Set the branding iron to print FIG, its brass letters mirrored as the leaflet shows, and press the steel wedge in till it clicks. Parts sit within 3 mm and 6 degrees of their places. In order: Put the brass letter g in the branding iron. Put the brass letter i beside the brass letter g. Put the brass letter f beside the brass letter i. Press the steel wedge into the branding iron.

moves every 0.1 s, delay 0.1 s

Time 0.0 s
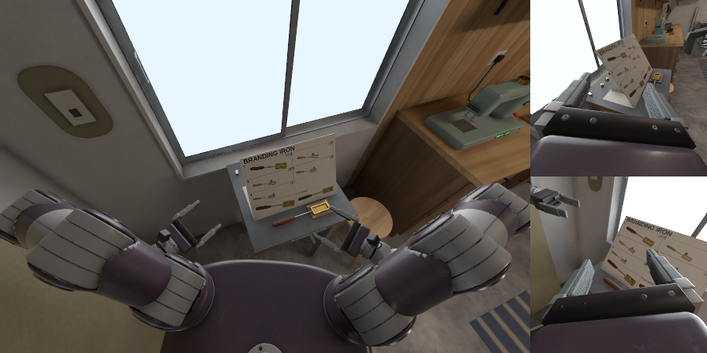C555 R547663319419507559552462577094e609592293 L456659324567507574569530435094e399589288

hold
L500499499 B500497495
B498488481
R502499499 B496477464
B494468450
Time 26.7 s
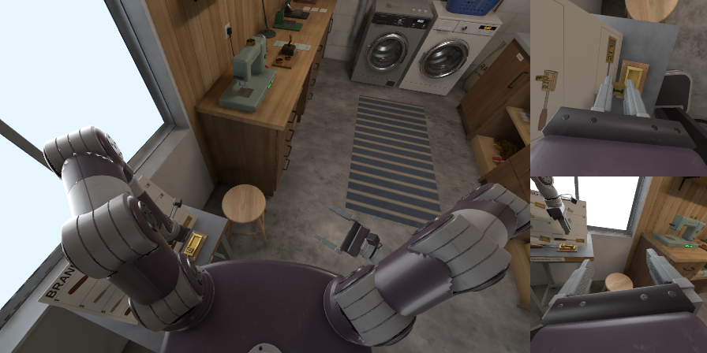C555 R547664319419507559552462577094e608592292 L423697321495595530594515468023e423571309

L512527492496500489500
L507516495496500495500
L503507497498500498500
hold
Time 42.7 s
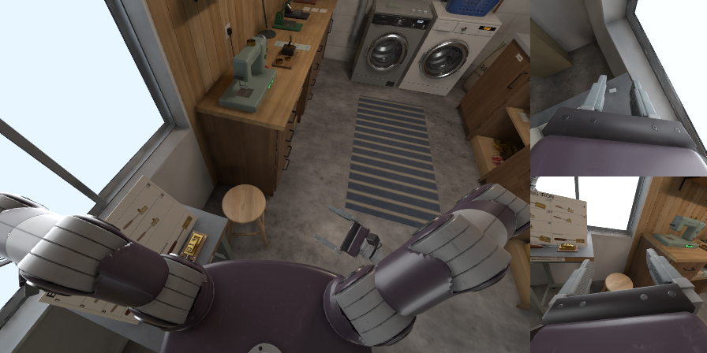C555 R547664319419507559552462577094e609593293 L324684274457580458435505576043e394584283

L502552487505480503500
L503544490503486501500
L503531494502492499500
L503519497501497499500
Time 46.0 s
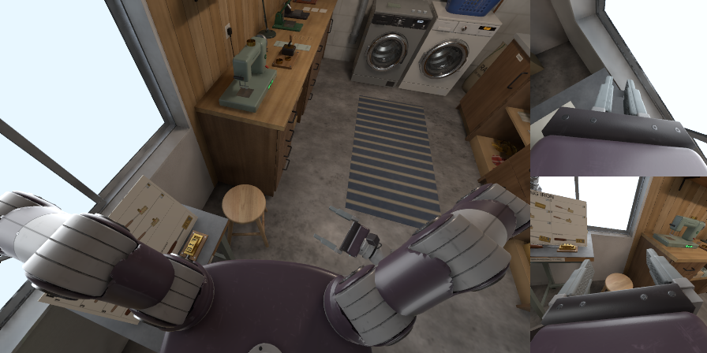C555 R547664319419507559552462577094e609593293 L323674287437575480457488590023e401582283

L525453533495529505500
L532458533495529504500
L538462532494529503500
L542468530494528502500
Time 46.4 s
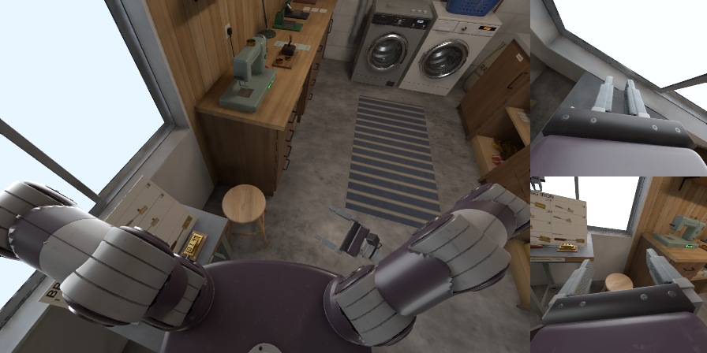C555 R547664319419507559552462577094e609593293 L334655301427569505500494600023e420568279

L543474528494527501500e533474490
L543480526494525501500e520467494
L546485526493525501500e516466498
L551488528493527501500
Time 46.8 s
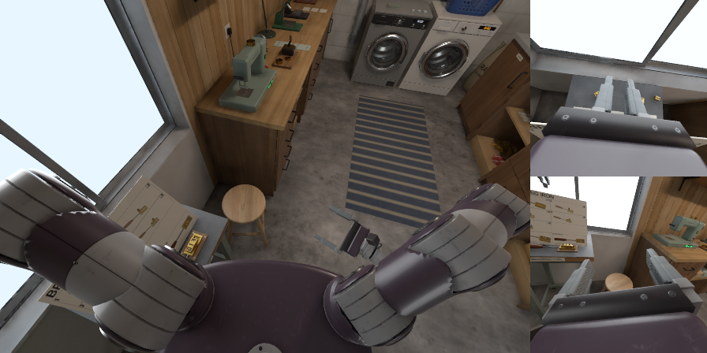C555 R547664319419507559552462577094e608593293 L354644313431568526539504592023e434557275

L555493529492529502500
L557500529492530503500
L556510528493531503500
L554520527494531503500
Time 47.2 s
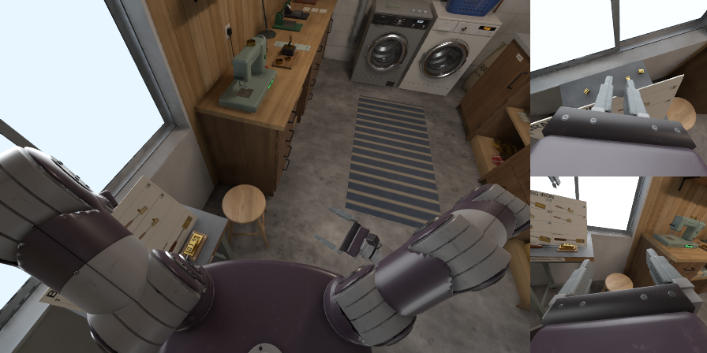C555 R547664319419507559552462577094e608593293 L377643325443569544573517567023e441547274

L550531524496529502500
L545542519497528500500
L541550513498527498500
L539554507500526497500
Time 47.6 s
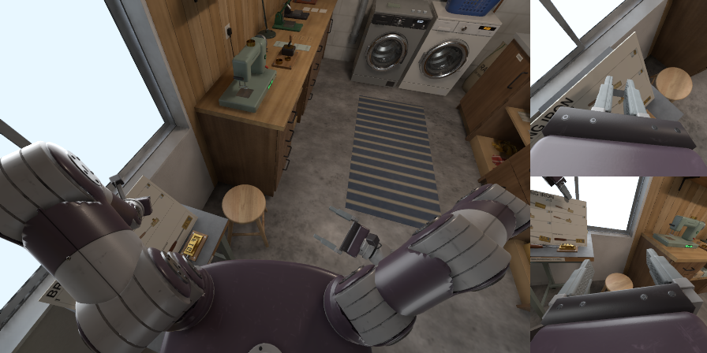C555 R547664319419507559552462577094e608593293 L398658334464572559593523529023e438551279

L538554500500524495500
L538554492499522494500
L537553486498521493500
L537553481496520492500
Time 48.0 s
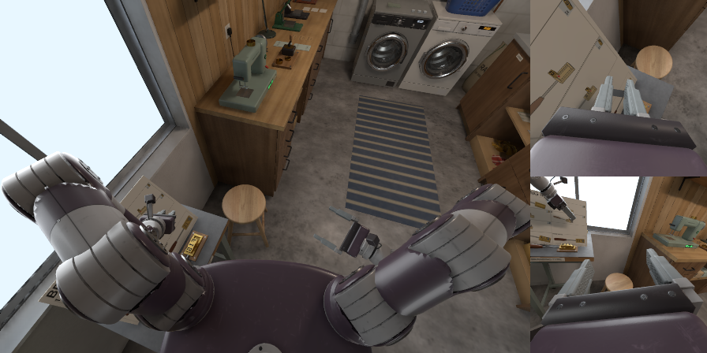C555 R547664319419507559552462577094e609593293 L415682332491574566599516496023e424567290

L533548480494517492500
L527541482492514493500
L519531486493510495500
L511520490494505497500
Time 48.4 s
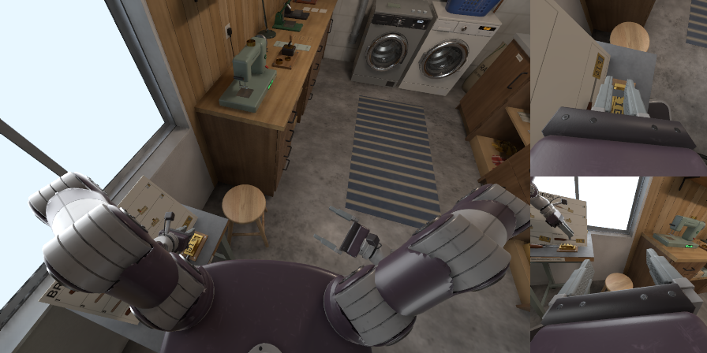C555 R547664319419507559552462577094e609593293 L428701325515580558596503471023e413585295

L505509494496502499500
Le479506516
L500500499
Le478506515
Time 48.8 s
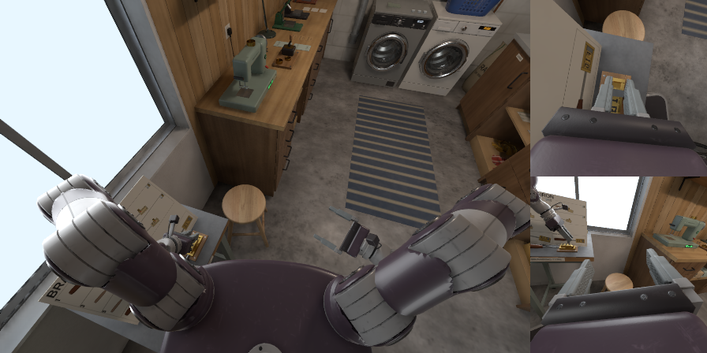C555 R547664319419507559552462577094e609593293 L430705323518582554595500468023e412590297

Le478506515
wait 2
L499499500
hold
Le478506515
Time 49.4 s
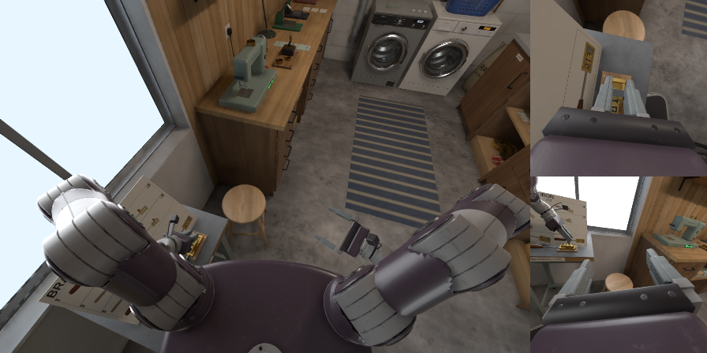C555 R547664319419507559552462577094e609593293 L430705323518582554595501468023e412590297

Le478506515
hold
L500500500
L501500502
L501499504
L501499505
L501500505501501499500
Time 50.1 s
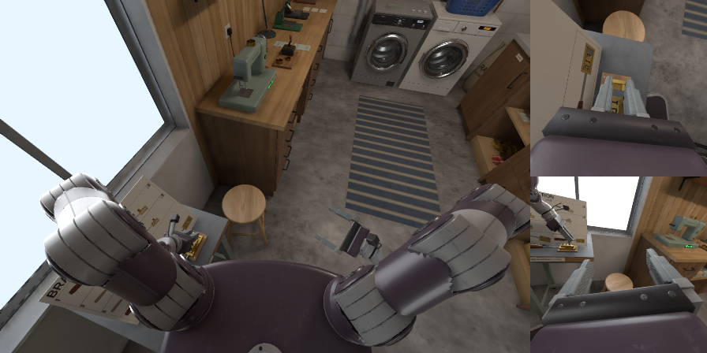C555 R547664319419507559552462577094e609593293 L430706324518582554595500468023e412590298

L501500505
L501501504
L501503504
L501504503
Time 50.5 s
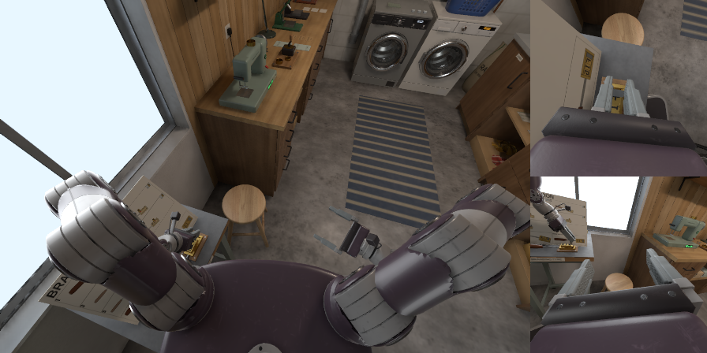C555 R547664319419507559552462577094e609593293 L431706327519582555595500467023e413590300

L500504501
L500504499
L500505499
L500505499
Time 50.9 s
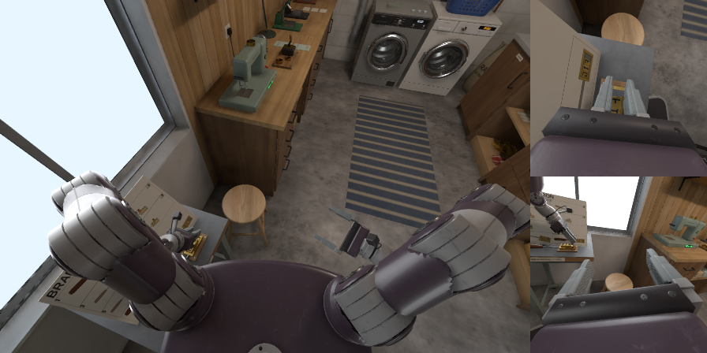C555 R547664319419507559552462577094e609593293 L431708327519581555594500467023e413593301

L500505499
L500505499
L500505500
L500504499
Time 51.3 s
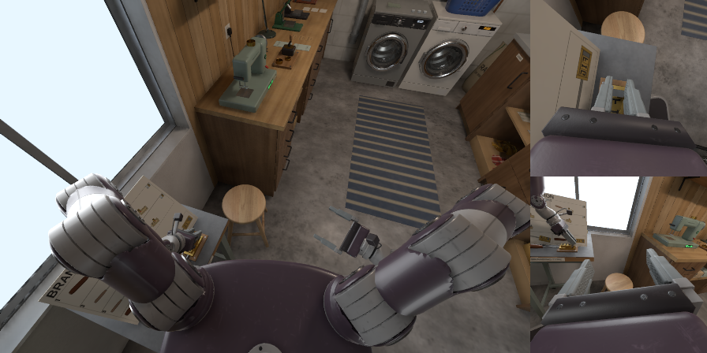C555 R547664319419507559552462577094e609593293 L431711328519581555595500467023e413595301

L500504499
L500505499
L500505499
L500505499
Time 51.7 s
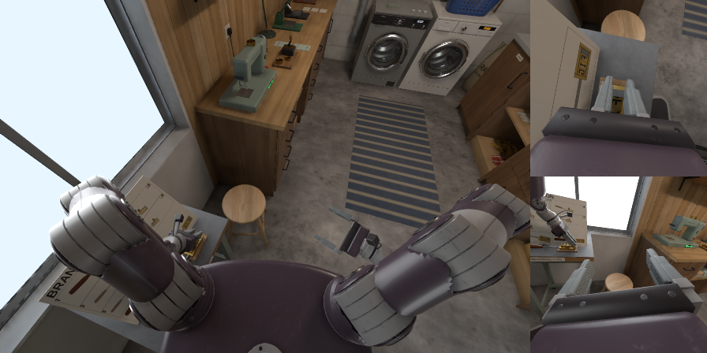C555 R547664319419507559552462577094e609593293 L431713328519582555594500467023e412598302

L500505500
L499505500
L499506500
hold
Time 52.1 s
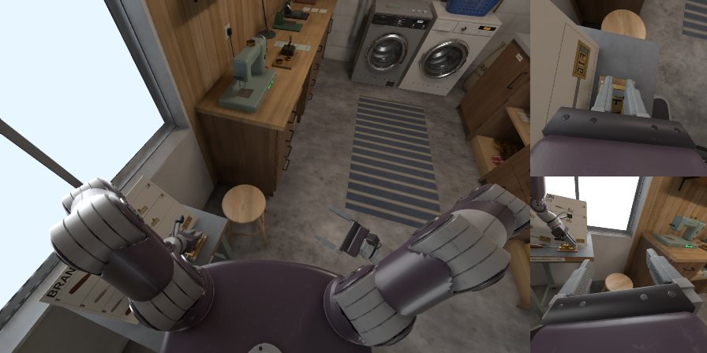C555 R546664319419507559552462577094e608593293 L431715328519581555594500467023e411600302

L500505500
hold
hold
L500503500
L500501500
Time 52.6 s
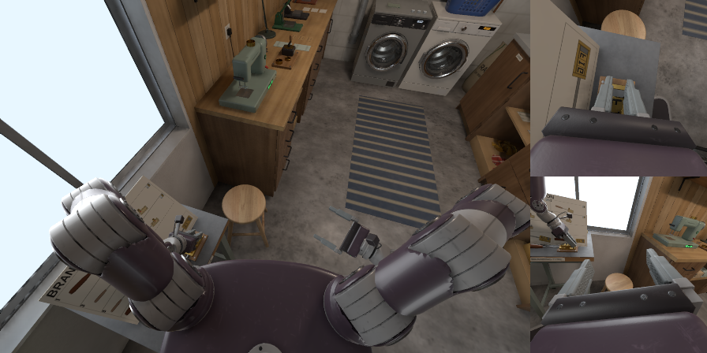C555 R546664319419507559552462577094e608593293 L431715328519581555595500467023e411600302

hold
L500500500
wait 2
L500500500499500500510
L500500500499500500508
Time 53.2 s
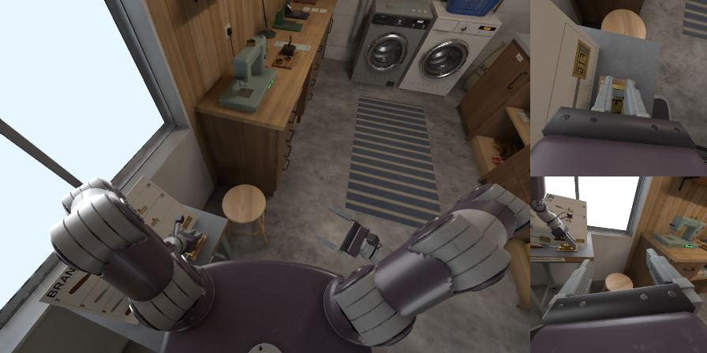C555 R547664319419507559552462577094e609593293 L431714328519581555594500467023e412599302

hold
hold
L500495499
L500487499
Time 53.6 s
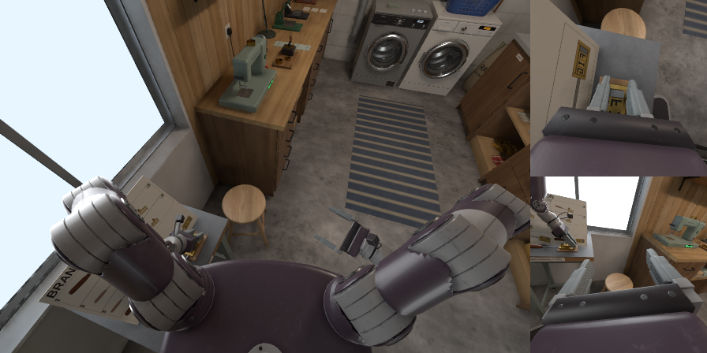C555 R547664319419507559552462577094e609593293 L431715328519582554595500467031e412599302

L503475500500501500500
L510462502500503500500
L520456504500507499535
L531457506500512499500
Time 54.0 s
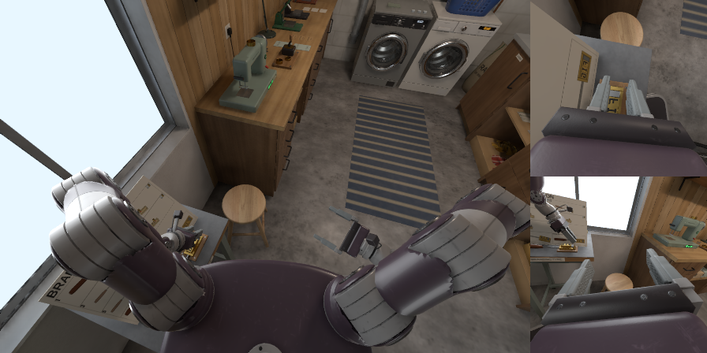C555 R547664319419507559552462577094e609593293 L433704328520582554594500466031e416588302

L539461508501517499500
L543466509501519499500
L542471508500519499500
L538477507500517499500
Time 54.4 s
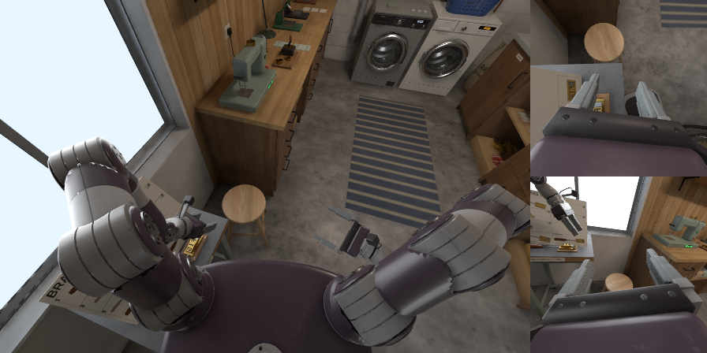C555 R547664319419507559552462577094e608593293 L448687331531582548584500446066e429570304

L529484505501514499500
L519490503501509499500
L510493501501505499500
hold
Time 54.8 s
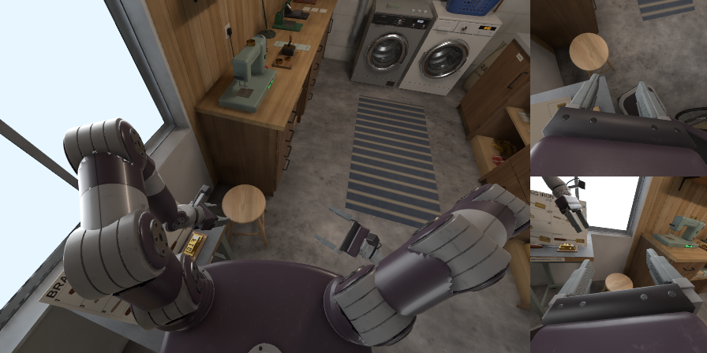C555 R547664319419507559552462577094e608593293 L461680333540582541572500430066e438563306

hold
hold
hold
hold
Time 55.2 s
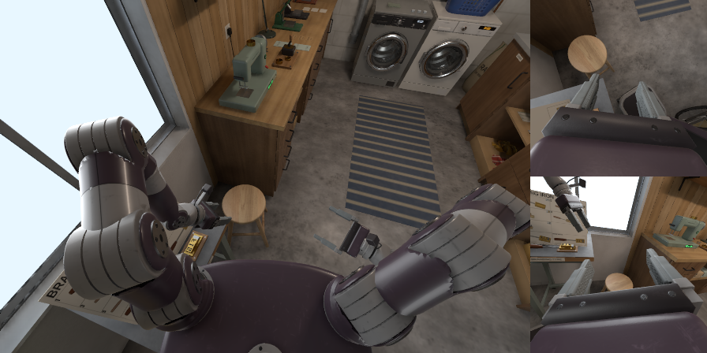C555 R547664319419507559552462577094e609593293 L462679333541582541570500429066e439563306

hold
hold
hold
hold
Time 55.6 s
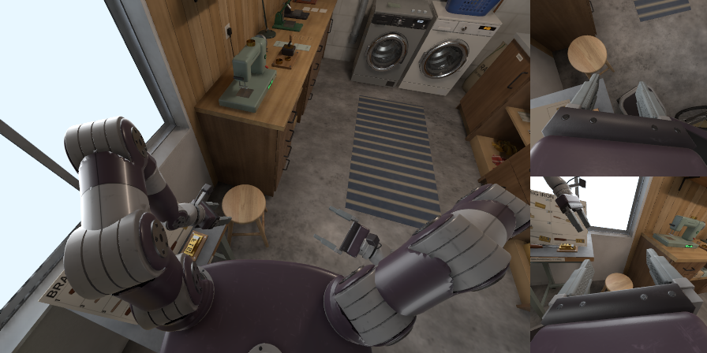C555 R547664319419507559552462577094e608593293 L462679333541582541570500429066e439563306

hold
hold
hold
hold
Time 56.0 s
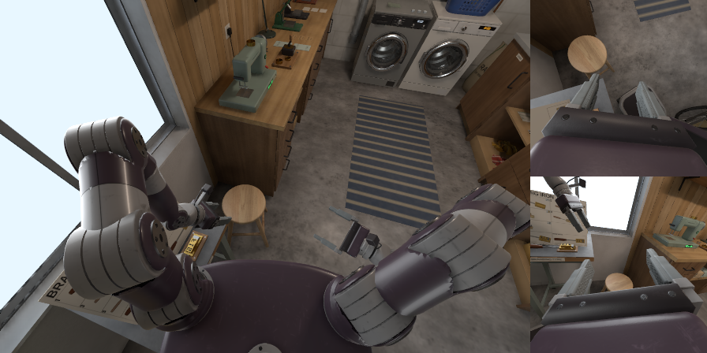C555 R547664319419507559552462577094e609593293 L462679333541582541570500429066e439563306

done
